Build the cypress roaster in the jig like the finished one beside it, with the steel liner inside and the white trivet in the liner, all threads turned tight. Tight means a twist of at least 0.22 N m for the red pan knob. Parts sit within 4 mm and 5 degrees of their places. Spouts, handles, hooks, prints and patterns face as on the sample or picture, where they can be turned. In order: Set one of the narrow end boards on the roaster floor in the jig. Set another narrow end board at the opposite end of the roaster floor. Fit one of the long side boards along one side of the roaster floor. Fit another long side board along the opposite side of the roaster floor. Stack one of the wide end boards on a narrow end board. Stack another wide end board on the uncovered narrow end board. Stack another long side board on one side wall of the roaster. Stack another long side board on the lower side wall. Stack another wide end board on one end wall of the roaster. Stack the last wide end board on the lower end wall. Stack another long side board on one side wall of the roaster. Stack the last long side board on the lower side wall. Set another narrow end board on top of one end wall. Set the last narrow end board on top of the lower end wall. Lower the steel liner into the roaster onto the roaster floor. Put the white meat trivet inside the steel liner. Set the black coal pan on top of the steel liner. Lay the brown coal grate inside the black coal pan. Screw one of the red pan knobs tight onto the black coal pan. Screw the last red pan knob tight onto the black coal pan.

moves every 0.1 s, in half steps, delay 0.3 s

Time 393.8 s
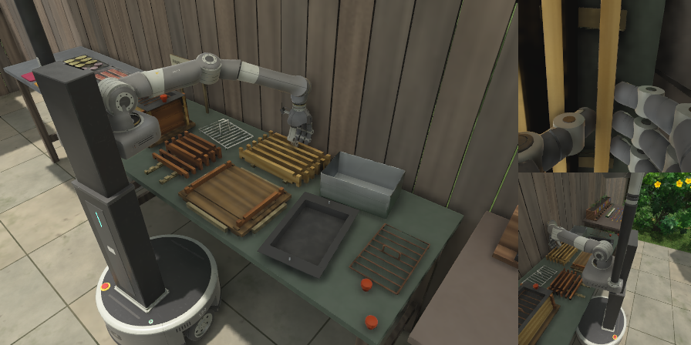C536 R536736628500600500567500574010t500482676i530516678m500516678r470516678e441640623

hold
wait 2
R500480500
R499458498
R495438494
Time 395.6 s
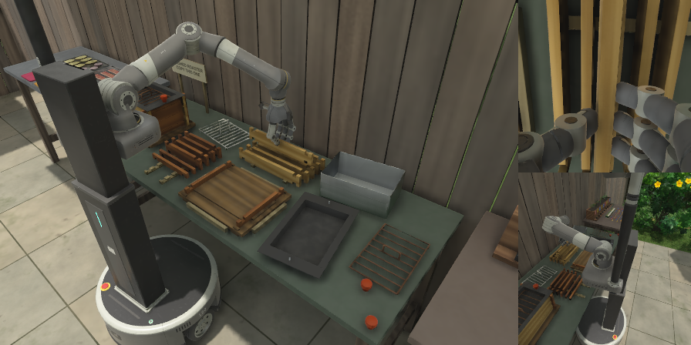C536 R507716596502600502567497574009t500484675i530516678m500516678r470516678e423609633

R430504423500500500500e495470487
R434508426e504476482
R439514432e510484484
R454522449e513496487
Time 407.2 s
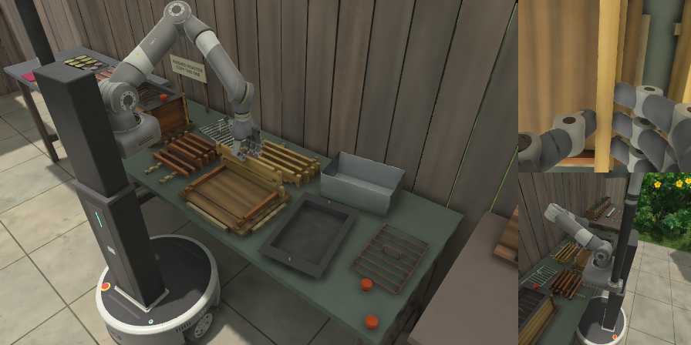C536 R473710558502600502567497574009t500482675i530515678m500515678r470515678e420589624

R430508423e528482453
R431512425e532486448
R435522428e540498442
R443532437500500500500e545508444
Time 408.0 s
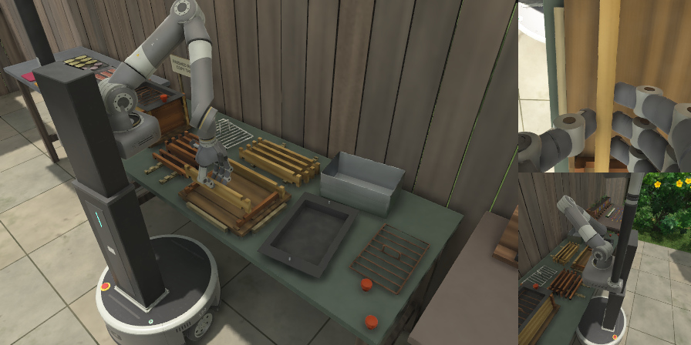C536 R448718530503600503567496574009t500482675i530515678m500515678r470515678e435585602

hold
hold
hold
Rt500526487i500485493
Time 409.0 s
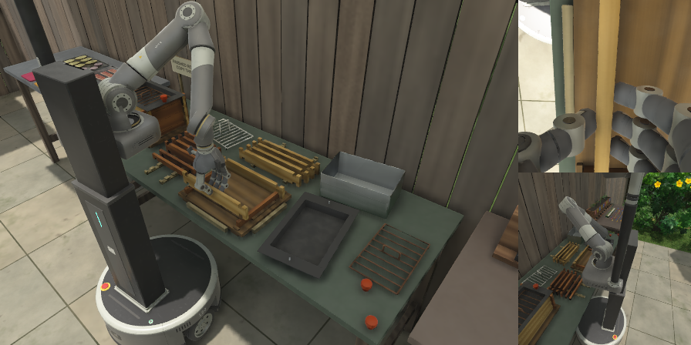C536 R447722529502600502567497574009t500482675i530514678m500515678r470515678e437587601

R500506500
R500508500
R500510500
R500510500
R500508500
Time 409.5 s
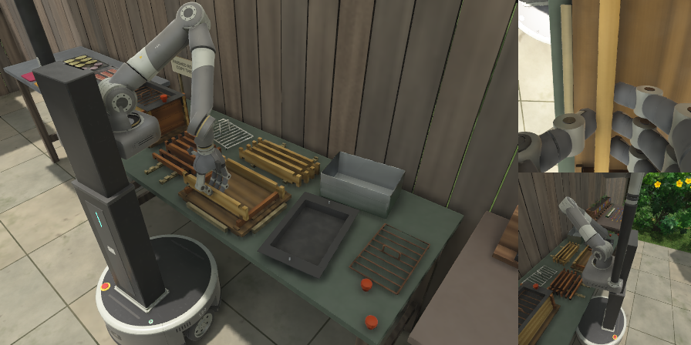C536 R447723529502600502567497574009t500482675i530514678m500515678r470515678e438588601

R500508500
R500508500
R500508500
R500508500
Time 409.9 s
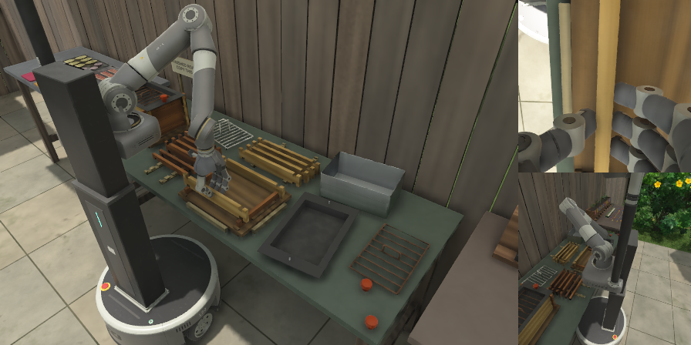C536 R447725529502600502567497574009t500482675i530514678m500515678r470515678e439590600

R500508500
R500510500
R500510500
R500508500
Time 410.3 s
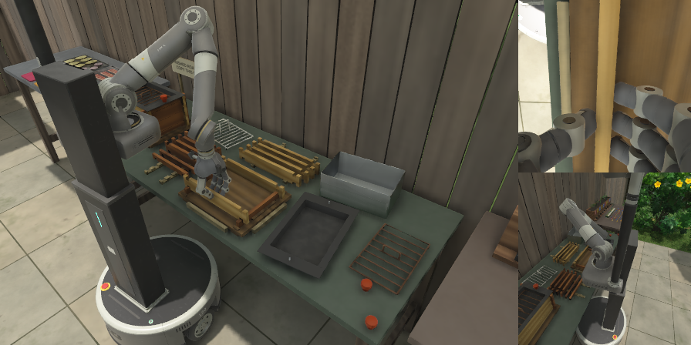C536 R447727529502600502567497574009t500482675i530514678m500515678r470515678e440591600

R498508501
R500498500
hold
hold
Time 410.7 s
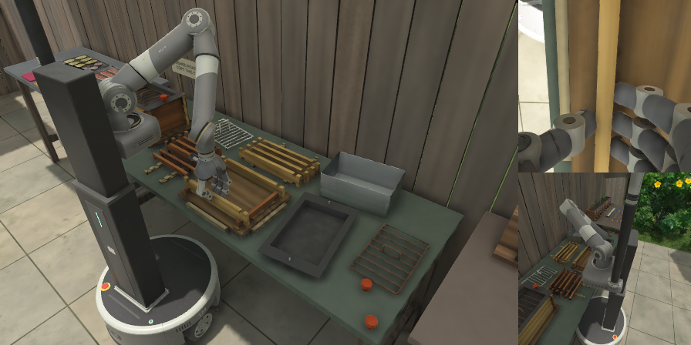C536 R447729529502600502567497574009t500482675i530514678m500515678r470515678e441593599

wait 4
R498500501
R498500501498502501500
R500502500
R500506500500500500500
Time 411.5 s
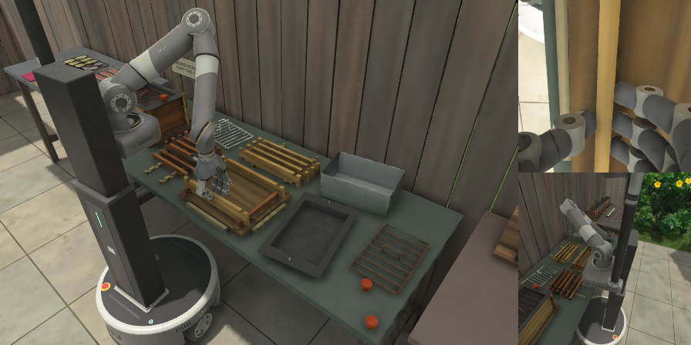C536 R447729529502600502567497574009t500482675i530515678m500515678r470515678e441592599

R500508500
R500508500
hold
hold
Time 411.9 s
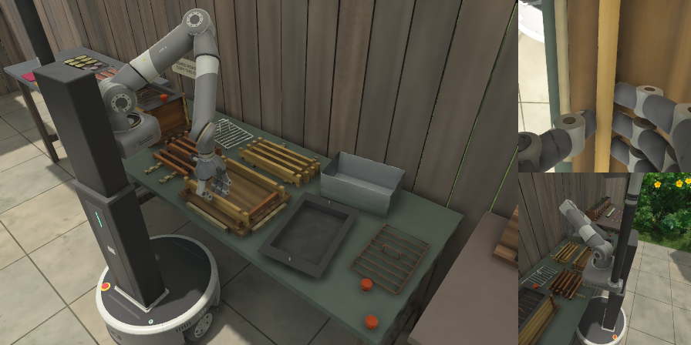C536 R447730529502600502567497574009t500482675i530514678m500515678r470515678e442594600

R500502500t500521491i500488495m500488495r500488495
Rt500508497i500495498m500495498r500495498
Rt500499500i500501500m500501500r500501500
Rt500498500i500502500m500502500r500502500
Rt500497500i500503500m500503500r500503500
Rt500497500i500503500m500503500r500503500
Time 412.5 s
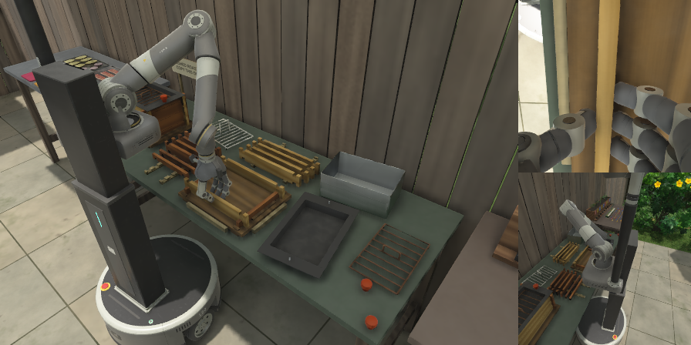C536 R447731529502600502567497574013t500480675i530516678m500517678r470517678e442594599

hold
Ri500502500m500502500r500502500
Ri500502500m500502500r500502500
Ri500502500
hold
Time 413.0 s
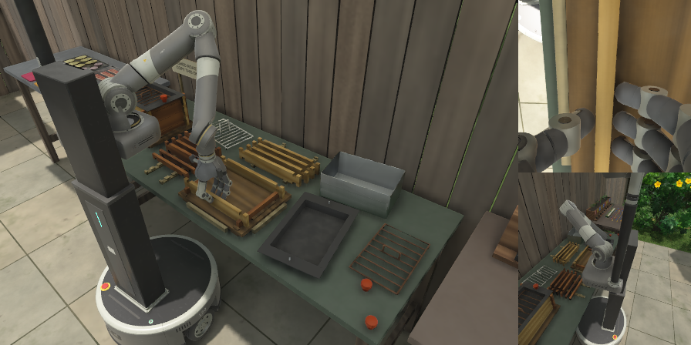C536 R447731529502600502567497574020t500477675i530521678m500521678r470521678e442594599

Rt500499501
hold
R500498500
R500482500
R499466503
R499458516
R502460535
R505470563e445478559
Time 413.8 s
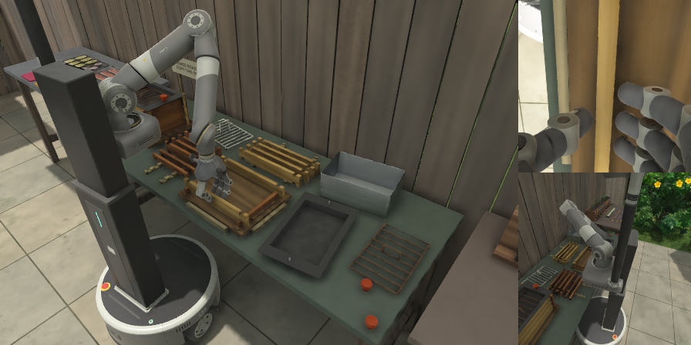C536 R447727529502600502567497574021t500476676i530521678m500521678r470521678e440591600

R505484589
R507494602
R505500603
R504502601e428502570
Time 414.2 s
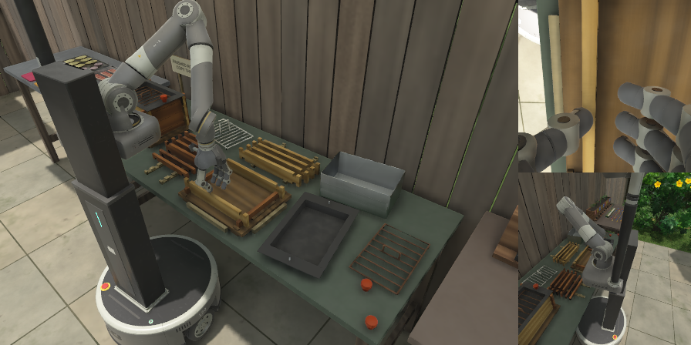C536 R447721539502600502567497574021t500476676i530521678m500521678r470521678e428585612

R499502601499500503500
R493502602
R490504601
R482504598
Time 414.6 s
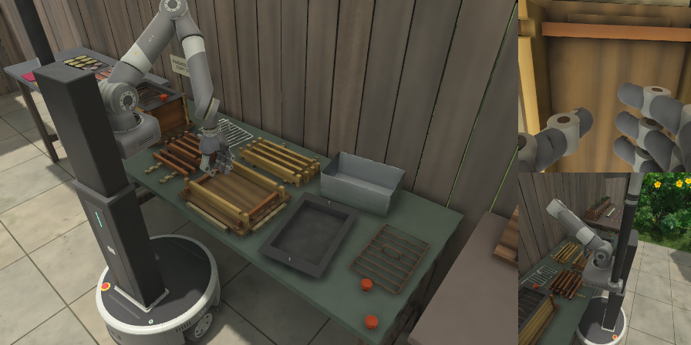C536 R448721564501600501568499574021t500476676i530521678m500521678r470521678e411585628

R478502598e412502540
R473502598e410506534
R468504597e411504527
R463504595501498502500e412502520
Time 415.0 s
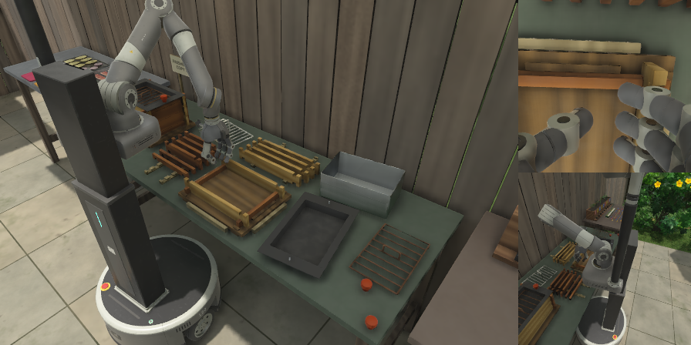C536 R445721584501600500568499574021t500476676i530521678m500521678r470521678e392586637

R462502593e413502515
R459502592
R456504591
R455506590500500500500
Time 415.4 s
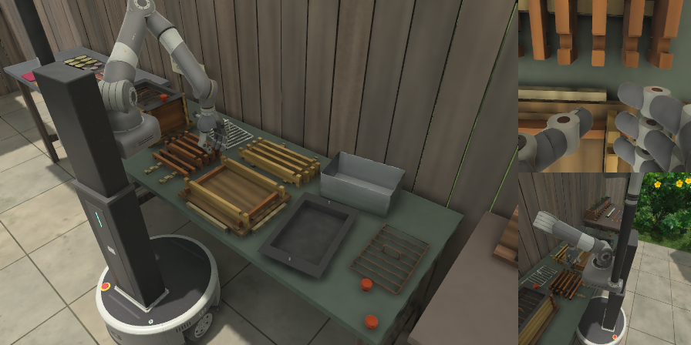C536 R438722605501600500567499574021t500476676i530521678m500521678r470521678e372587643

R455508590e424516505
R457512589e433522505
R459516583e445522503
R469520563501500502500e464522505
